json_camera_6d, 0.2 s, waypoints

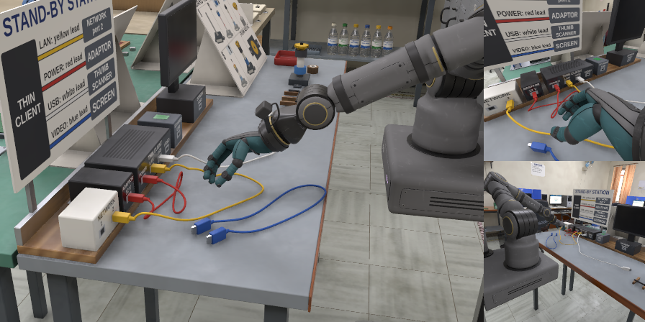R -47 30 1040, -57 81 -14, -53 -23 81, 22, tips 12 22 104, 18 57 105, 4 56 105. Base. Camera 552, 2 -90 -43
{"arm": {"position": [-0.047, 0.030, 1.040], "rotation": [-0.625, -0.539, -0.565, -0.535, -0.231, 0.813], "gripper": 0.022, "thumb": [0.012, 0.022, 0.104], "index": [0.018, 0.057, 0.105], "middle": [0.004, 0.056, 0.105]}, "base": [0.000, 0.000, 0.000]}

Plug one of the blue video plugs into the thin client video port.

{"arm": {"position": [-0.044, 0.051, 1.028], "rotation": [-0.542, -0.433, -0.721, -0.596, -0.407, 0.692], "gripper": 0.023, "thumb": [0.012, 0.022, 0.104], "index": [0.019, 0.057, 0.105], "middle": [0.004, 0.056, 0.105]}, "base": [0.000, -0.001, 0.000]}
